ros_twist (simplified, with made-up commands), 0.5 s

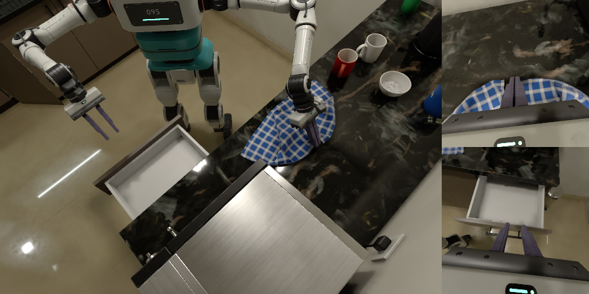R 534 -174 1026, 35 36 -86, 71 -71 0, 34. L 540 598 949, 36 35 -86, 70 -72 0, 2. Camera 1028 339 1900, -44 -9 -89, -4 100 -9

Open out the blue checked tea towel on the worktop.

right_twist: {linear: {x: 0.000, y: 0.000, z: 0.000}, angular: {x: 0.00, y: 0.00, z: 0.00}}
right_gripper: {position: 0.034}
left_twist: {linear: {x: 0.022, y: -0.138, z: 0.154}, angular: {x: 0.03, y: -0.05, z: -0.26}}
left_gripper: {position: 0.000}
